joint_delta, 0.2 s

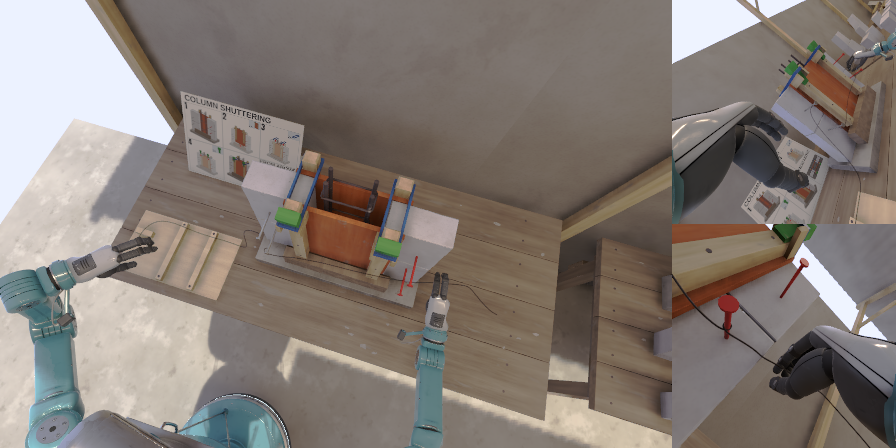R joints 108 66 -117 70 97 47 -3, 759 -497 204, 95 1 -31, 30 9 95, 7, tips 16 35 124, 21 55 125, 4 58 125. L joints 76 45 0 122 78 -87 2, 556 236 363, 50 -28 -82, -57 61 -56, 66, tips 15 -6 125, 21 -87 126, 4 -87 126. Torso joints 96. Base. Camera 459 -261 1203, 35 8 -93, 29 -96 2

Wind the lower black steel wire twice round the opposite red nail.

R500496499486480503542493t499504500i500496500m500496500 L500500500500500500500501t500501500i500500500m500500500 B500500500
